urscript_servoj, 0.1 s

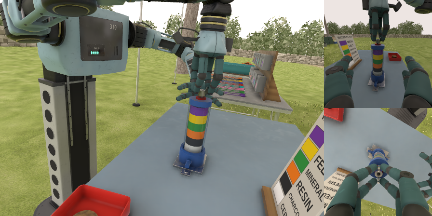R joints 104 15 -92 69 -78 96 107, 535 -49 220, 0 0 -100, -61 79 0, 4, tips 18 -8 131, 19 12 131, -19 11 131, -19 -10 131. L joints 79 65 -109 111 -144 -31 -57, 483 78 163, 37 -93 0, -93 -37 0, 112, tips 19 66 131, 19 -66 131, -19 -66 131, -19 66 131. Torso joints 628. Base. Camera 699 -519 320, -48 81 -32, 84 53 9
servoj([1.8147, 0.2590, -1.6018, 1.2042, -1.3654, 1.6820, 1.8660]) # right
rq_move(245) # right
set_thumb([0.018, -0.008, 0.131]) # right
set_index([0.019, 0.012, 0.131]) # right
set_middle([-0.019, 0.011, 0.131]) # right
set_ring([-0.019, -0.010, 0.131]) # right
servoj([1.3788, 1.1403, -1.9063, 1.9416, -2.5047, -0.5342, -0.9924]) # left
rq_move(0) # left
set_thumb([0.019, 0.066, 0.131]) # left
set_index([0.019, -0.066, 0.131]) # left
set_middle([-0.019, -0.066, 0.131]) # left
set_ring([-0.019, 0.066, 0.131]) # left
set_torso([0.628])
set_base([0.000, 0.000, 0.0000])

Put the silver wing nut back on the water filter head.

servoj([1.8144, 0.2634, -1.6019, 1.2120, -1.3658, 1.6804, 1.8692]) # right
rq_move(194) # right
set_thumb([0.018, -0.021, 0.131]) # right
set_index([0.019, 0.022, 0.131]) # right
set_middle([-0.019, 0.021, 0.131]) # right
set_ring([-0.019, -0.020, 0.131]) # right
servoj([1.3788, 1.1408, -1.9062, 1.9426, -2.5046, -0.5337, -0.9927]) # left
set_thumb([0.019, 0.065, 0.131]) # left
set_base([0.000, 0.000, -0.0006])
